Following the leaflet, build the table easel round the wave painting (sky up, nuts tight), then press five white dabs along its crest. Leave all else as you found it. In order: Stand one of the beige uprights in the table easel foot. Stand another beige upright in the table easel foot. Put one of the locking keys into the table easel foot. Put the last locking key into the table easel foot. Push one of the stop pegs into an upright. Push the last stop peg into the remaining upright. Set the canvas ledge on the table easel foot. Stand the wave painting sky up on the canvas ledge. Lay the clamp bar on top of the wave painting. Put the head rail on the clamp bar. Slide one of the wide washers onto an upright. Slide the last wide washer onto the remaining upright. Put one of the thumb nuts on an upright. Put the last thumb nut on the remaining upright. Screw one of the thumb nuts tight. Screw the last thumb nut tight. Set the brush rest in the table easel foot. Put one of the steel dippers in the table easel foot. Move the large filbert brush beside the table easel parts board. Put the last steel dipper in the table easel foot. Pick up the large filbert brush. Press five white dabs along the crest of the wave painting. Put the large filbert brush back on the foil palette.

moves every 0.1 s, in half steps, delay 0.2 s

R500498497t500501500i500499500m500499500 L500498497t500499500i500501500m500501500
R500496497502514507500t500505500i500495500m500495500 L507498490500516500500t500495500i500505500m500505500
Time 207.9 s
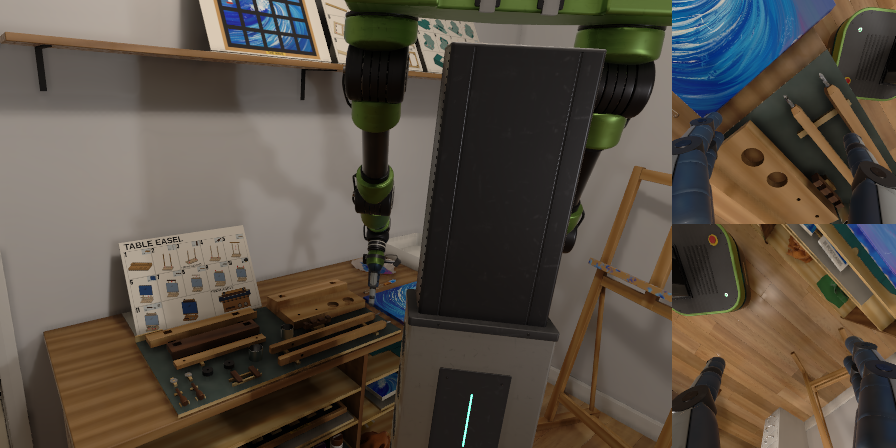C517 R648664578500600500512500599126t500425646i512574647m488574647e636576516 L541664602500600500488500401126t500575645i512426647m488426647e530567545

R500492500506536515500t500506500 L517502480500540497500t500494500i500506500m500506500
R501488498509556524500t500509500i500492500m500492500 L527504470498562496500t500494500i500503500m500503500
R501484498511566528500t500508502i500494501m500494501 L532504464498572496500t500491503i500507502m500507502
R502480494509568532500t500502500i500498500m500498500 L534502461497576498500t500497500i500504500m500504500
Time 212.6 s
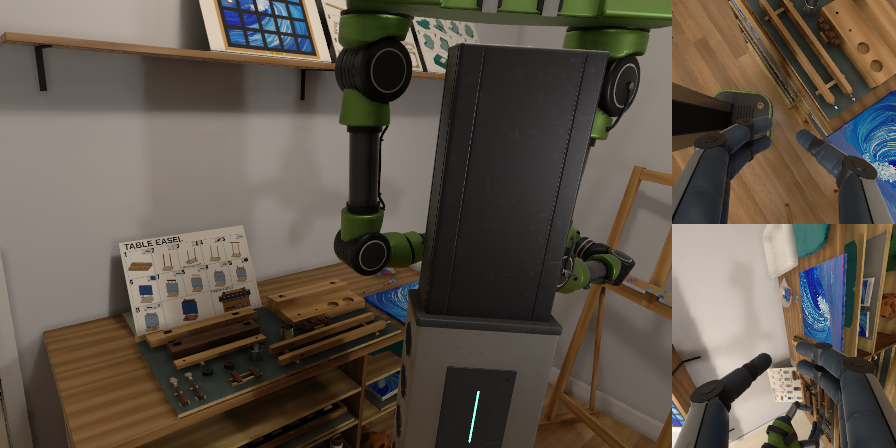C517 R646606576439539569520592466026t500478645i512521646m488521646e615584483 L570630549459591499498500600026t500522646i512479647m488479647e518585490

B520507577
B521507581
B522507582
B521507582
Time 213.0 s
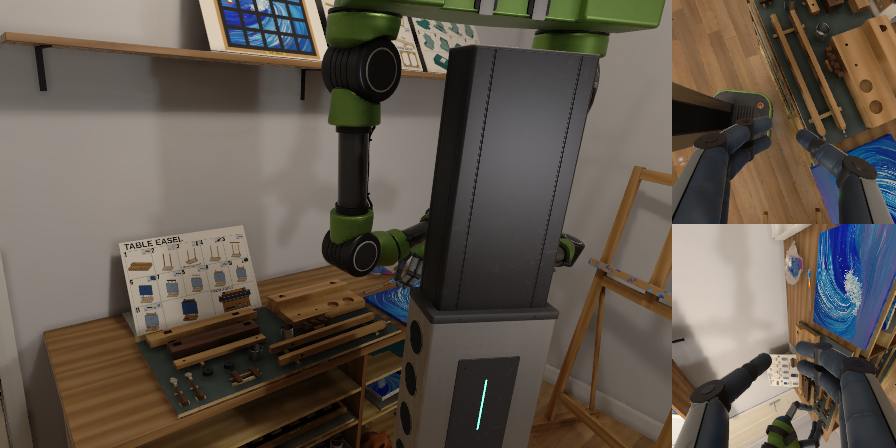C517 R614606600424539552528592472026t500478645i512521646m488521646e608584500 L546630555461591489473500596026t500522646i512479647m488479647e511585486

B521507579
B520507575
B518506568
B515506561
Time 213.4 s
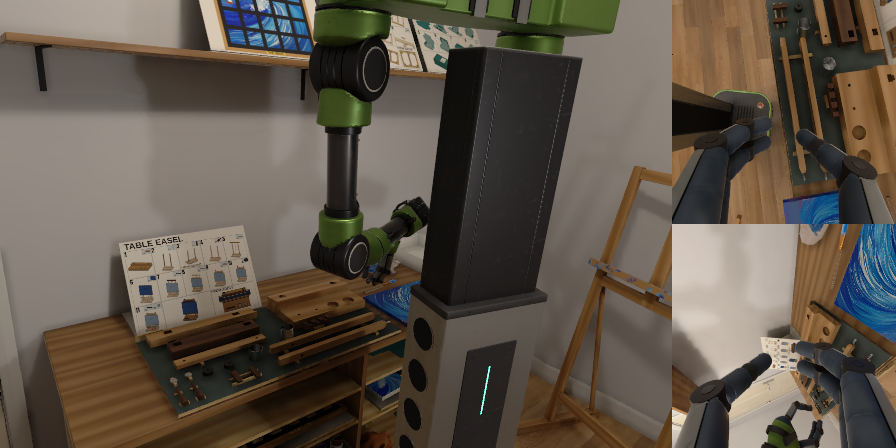C517 R580606615414539533534592479026t500478645i512521646m488521646e596584516 L524630556464591480453500588026t500522646i512479647m488479647e506585480

B513504551
B511503541
B508502529
B505502517
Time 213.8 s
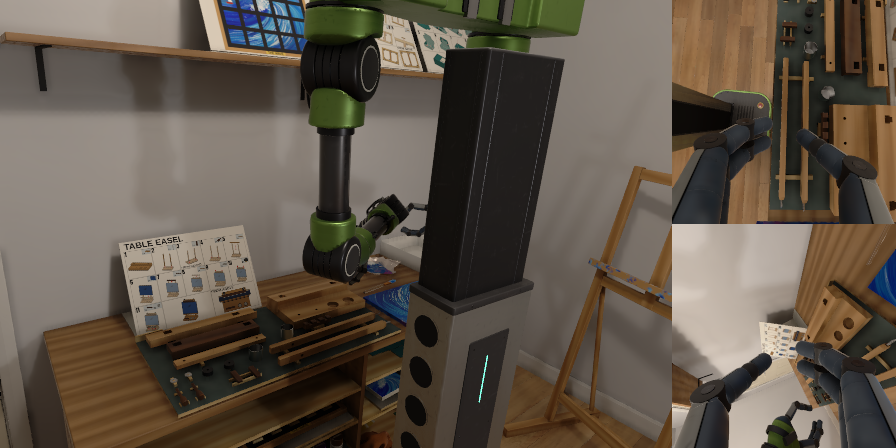C517 R560606619411539522536592484026t500478645i512521646m488521646e587584524 L512630554467591476442500581026t500522646i512479647m488479647e503585476

hold
hold
hold
hold
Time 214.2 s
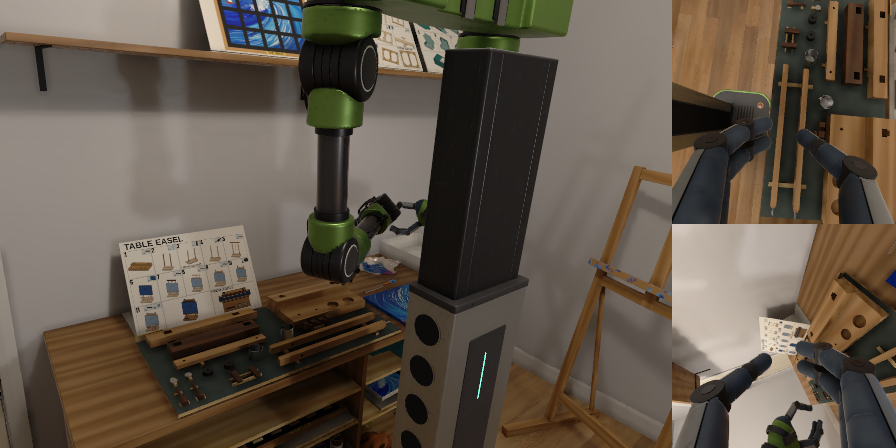C517 R555606620410539520537592485026t500478645i512521646m488521646e585584526 L509630553468591475439500580026t500522646i512479647m488479647e502585475

hold
hold
R500500497 L498502499
R500508497e500510500 L500510497e500510500
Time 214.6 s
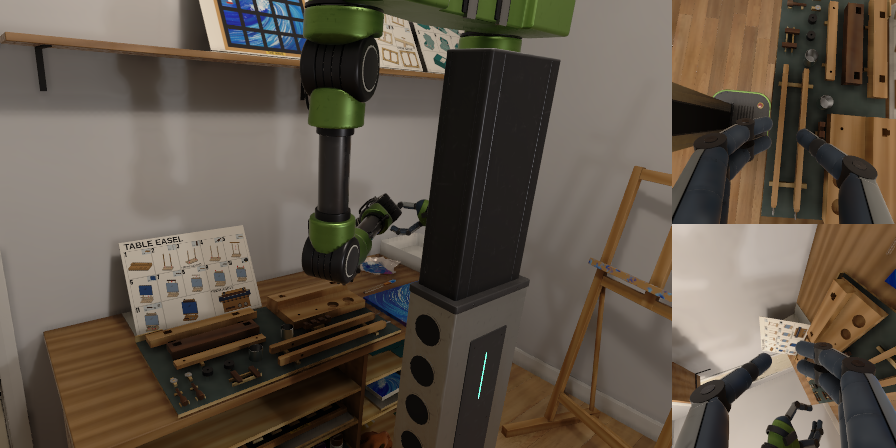C517 R555606620410539520537592485026t500478645i512521646m488521646e585584526 L509630553467591475439500580026t500522646i512479647m488479647e502585475

R500522497e500524500 L500522497e500524500
R500538497e500540500 L501538496e500540500
R500552497e500550500 L500552497e500550500
R501564498e500554503 L501566498e500554500
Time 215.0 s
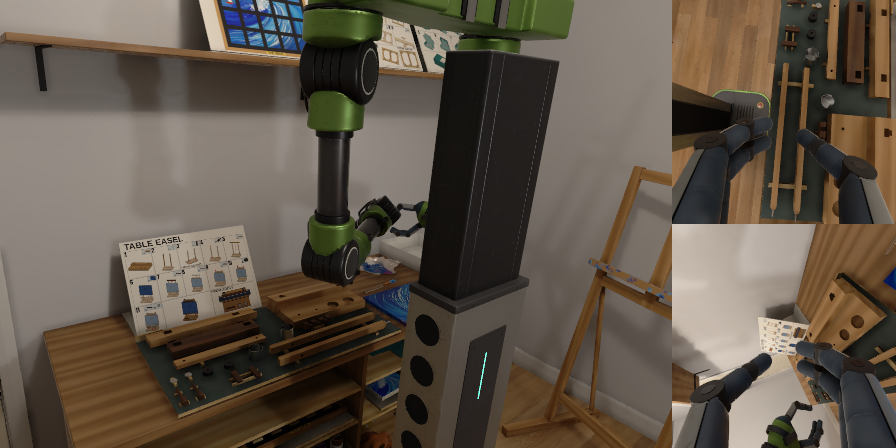C517 R555609620410539520537592485026t500478645i512521646m488521646e585587526 L509633553468591475439500580026t500522646i512479647m488479647e502588475

R501564498e500554503 L501564498e500554500
R501558498e500554503 L501558498e500554500
R500552497e500554500 L500552497e500554500
R500552497e500554500 L500552497e500554500
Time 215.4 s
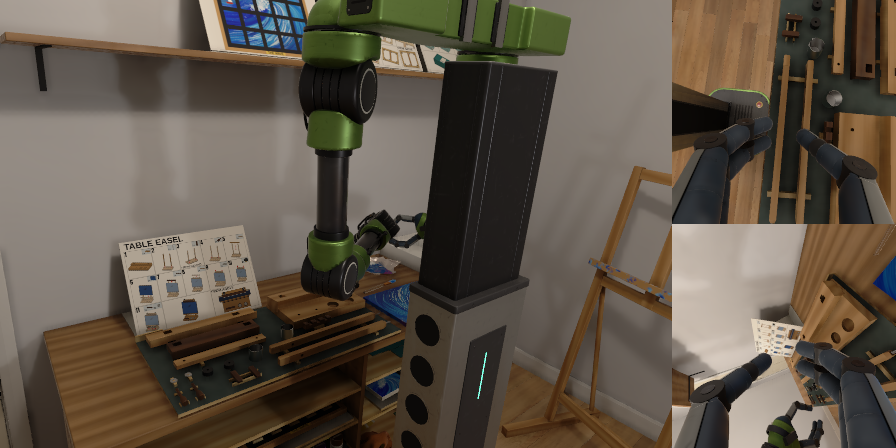C517 R555620620410539520537592485026t500478645i512521646m488521646e585596527 L509644553467591475439500580026t500522646i512479647m488479647e502596475

R500552497e500554500 L500552497e500554500
R500552497e500554500 L500552497e500554500
R500552497e500554500 L500552497e500554500
R500552497e500554500 L500552497e500554500
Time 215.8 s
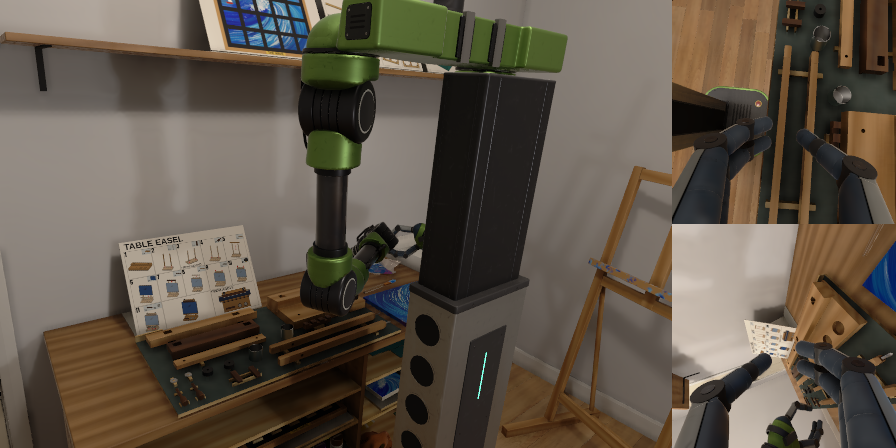C517 R555630620410539520537592485026t500478645i512521646m488521646e585605527 L509654553467591475439500580026t500522646i512479647m488479647e502606475

R500550497e500554500 L500552497e500554500
R500550497e500554500 L500550497e500554500
R501546498e498554499 L501548498e500554500
R501540498e500554497 L501540498e502554501
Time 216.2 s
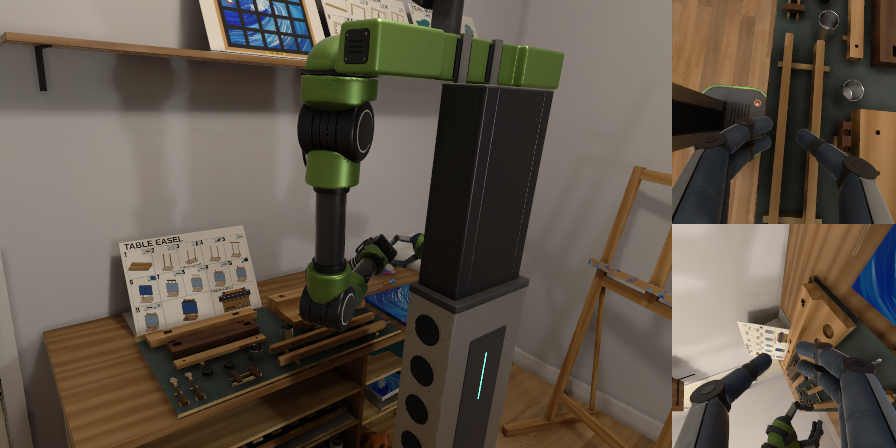C517 R555639620410539520537592485026t500478645i512521646m488521646e585614526 L509663553467591475439500580026t500522646i512479647m488479647e502615475

R501526498e500538497 L501526498e502538501
R500512497
hold
hold
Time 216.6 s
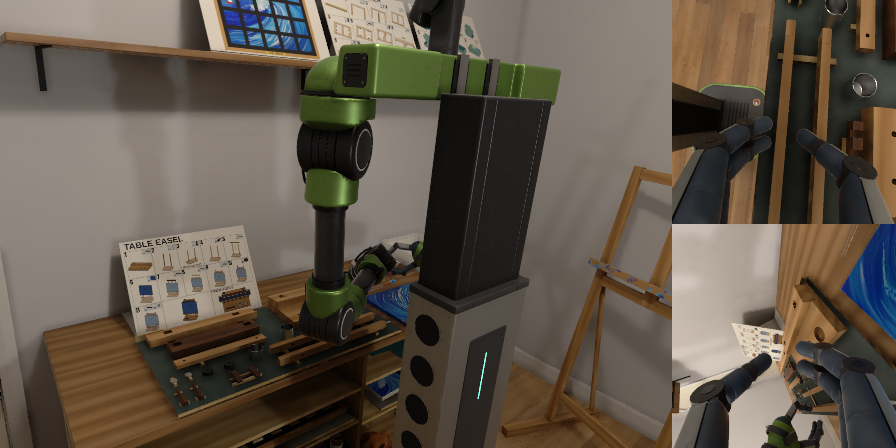C517 R555643620410539520537592484026t500478645i512521646m488521646e585621526 L509667553467591475439500580026t500522646i512479647m488479647e502622475

L498526496
L496550492
L496566489
L497566490
L498558493
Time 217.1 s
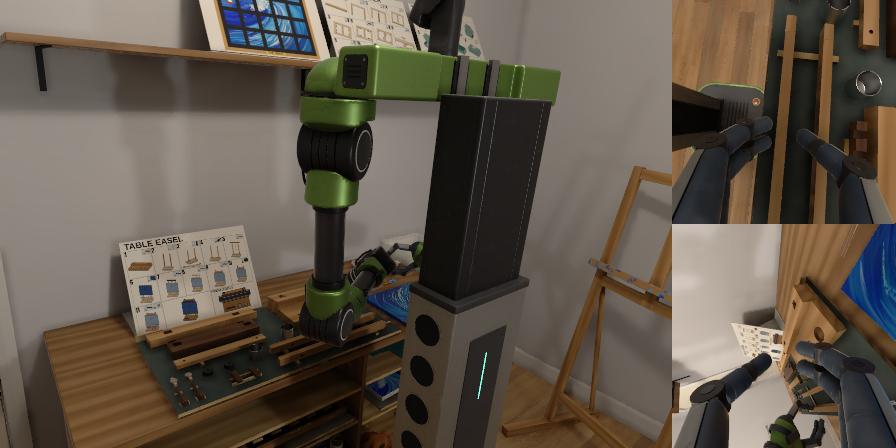C517 R555643620410539520537592485026t500478645i512521646m488521646e585621526 L509672553467591475439500580026t500522646i512479647m488479647e502622474

L500550497
L500532497
hold
hold
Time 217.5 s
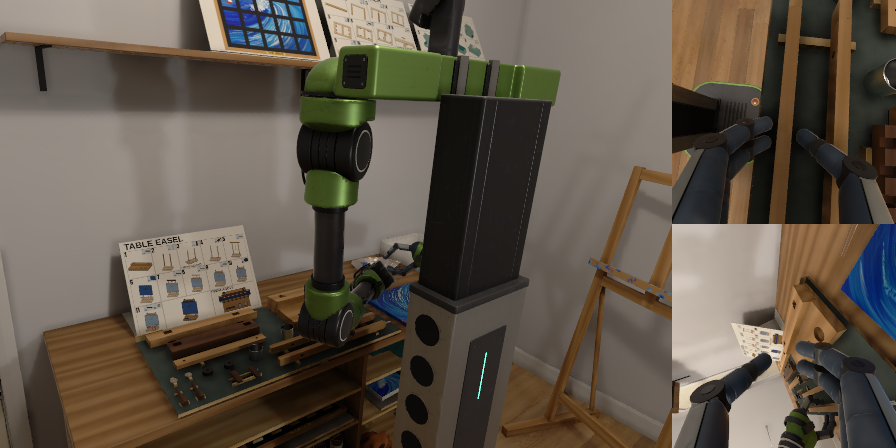C517 R555643620410539520537592485026t500478645i512521646m488521646e585621526 L509682552467591475439500580026t500522646i512479647m488479647e502622474

Lt500495500i500504500m500505500
Lt500494500i500505500
Li500505500m500505500
Lt500494500i500505500m500506500
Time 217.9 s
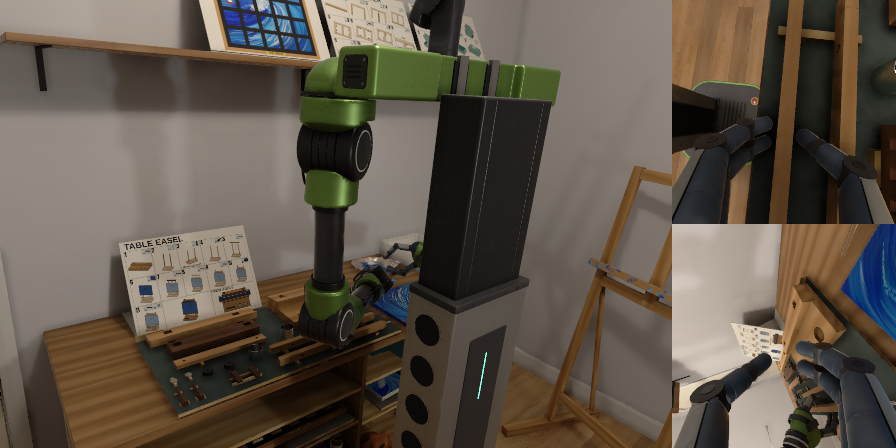C517 R555643620410539520537592485026t500478645i512521646m488521646e585621526 L509683552467591475439500580023t500520646i512481647m488481647e502622474

Lt500494500i500505500m500505500
Lt500499500i500505500m500506500
Lt500494497i500504498m500505498
Lt500485493i500511495m500512495
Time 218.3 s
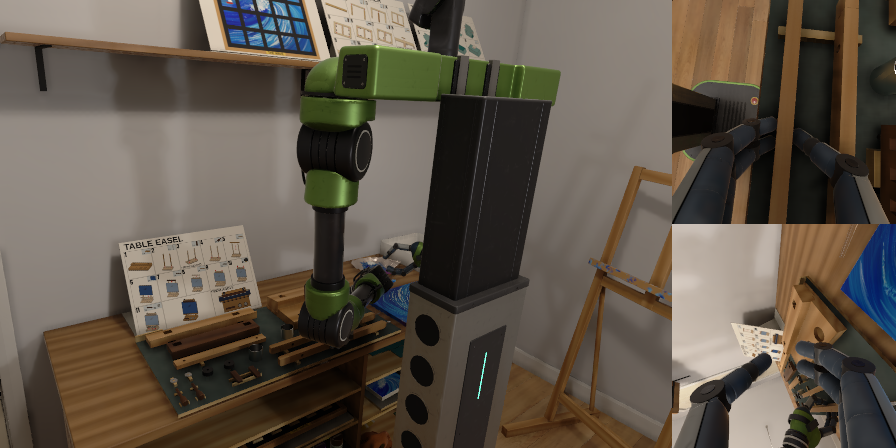C517 R555643620410539520537592485026t500478645i512521646m488521646e585621526 L509682552468591475439500580013t500516646i512486647m488486648e502622474

Lt500475487i500517492m500518491
Lt500473486i500520491m500520490
Lt500475486
hold
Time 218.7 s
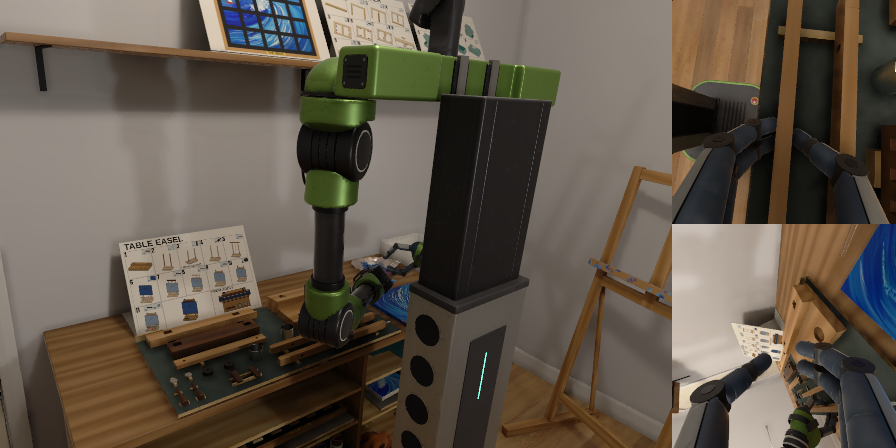C517 R555643620410539520537592485026t500478645i512521646m488521646e585621526 L509683552468591475439500580010t500513645i512486646m488487647e502622474

Lt500476487m500521490
hold
hold
L501462498
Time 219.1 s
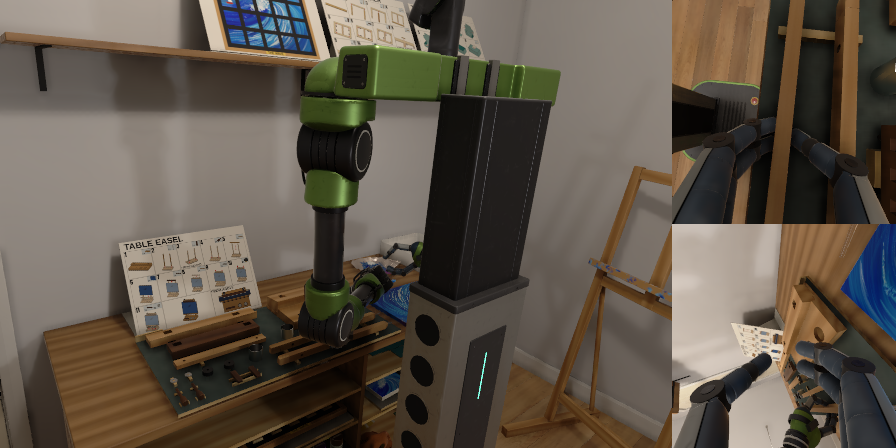C517 R555643620410539520537592485026t500478645i512521646m488521646e585621526 L509683552467591475439500580010t500513644i512486646m488486647e502622474

L500426500
L500398503
L498392509502500497500
L498398526510496483500
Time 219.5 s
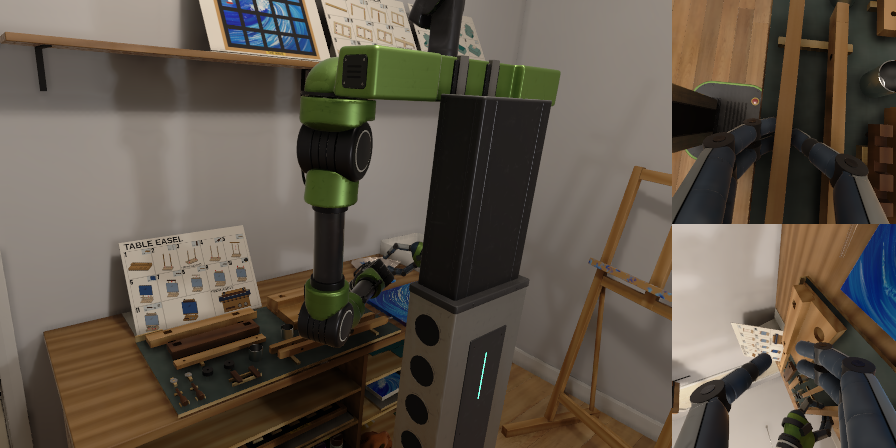C517 R555643620410539520537592485026t500478645i512521646m488521646e585621526 L509673552468591475440500580010t500513644i512486646m488486647e502622474

L496404549521494465500
L494416582527494453500
L489424609531494448500
L489430626531494451500
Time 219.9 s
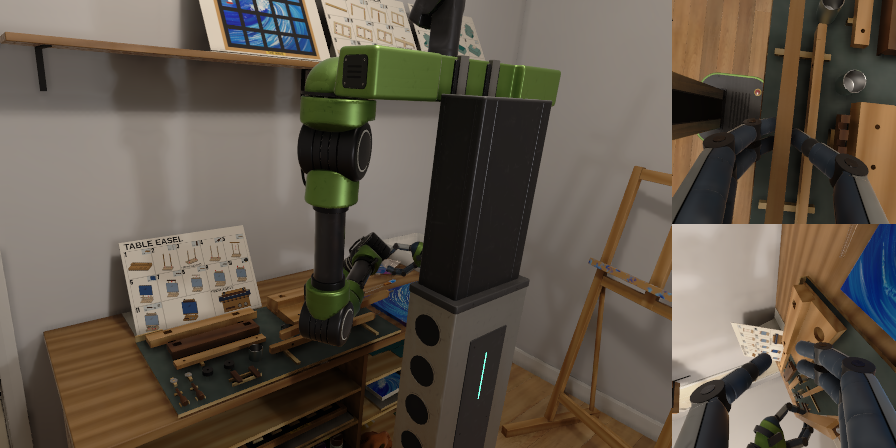C517 R555643620410539520537592485026t500478645i512521646m488521646e585621526 L509658560483597483438503578010t500513644i512486646m488486647e502622475

L487432632533494452500
L488434633532496454500
L487434632533496452500
L487434632533496452500
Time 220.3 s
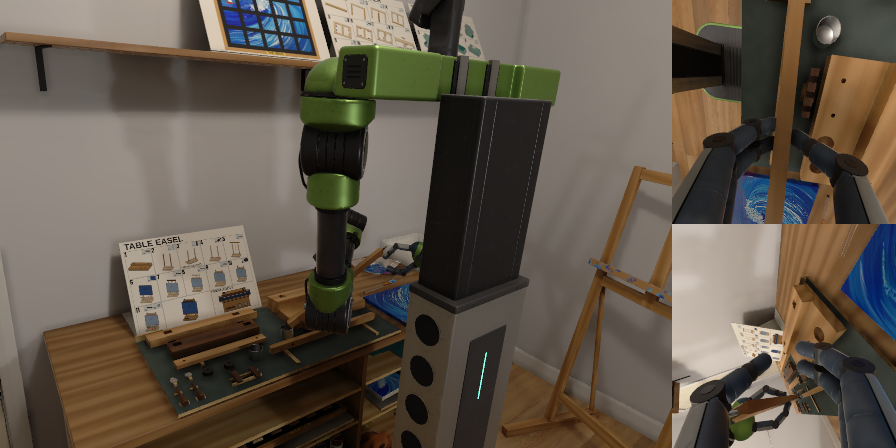C517 R555643620410539520537592485026t500478645i512521646m488521646e585621526 L507647582511599500437507577010t500513644i512486646m488486647e503620488

L487434632533496452500t500477488i500521490
L488434630533496452500
L488434630533496452500
L485436631533494452500
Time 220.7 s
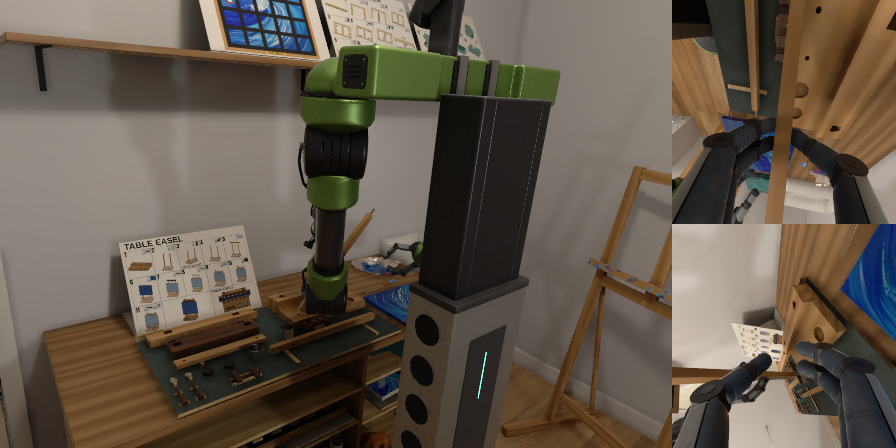C517 R555643620410539520537592485026t500478645i512521646m488521646e585621526 L506634608541589520438511577010t500513644i512486646m488486647e500617502

L485438631534494451500
L484442632536494447500
L484450630539494447500
L486466609540494445500
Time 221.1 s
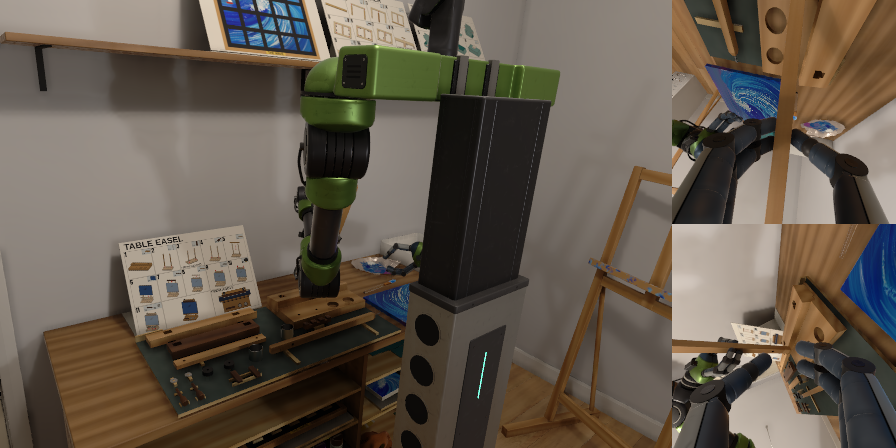C517 R555643620410539520537592485026t500478645i512521646m488521646e585621526 L504625628560572534439514578010t500513644i512486646m488486647e495612514

L489486582539492451500
L494518545528494466500
L500542517516494482500
L502544501
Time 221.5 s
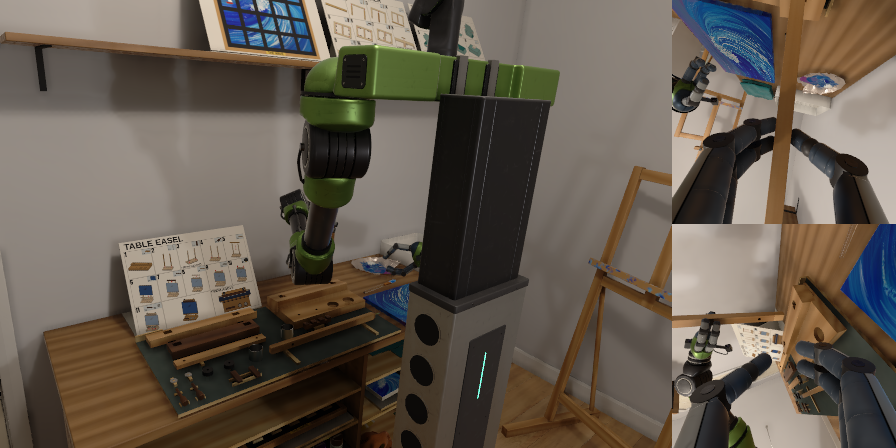C517 R555643620410539520537592485026t500478645i512521646m488521646e585621526 L502622645576543549441514579010t500513644i512486646m488486647e490608520

hold
L502508497
L502502497500500500500
Lt500478489m500522489
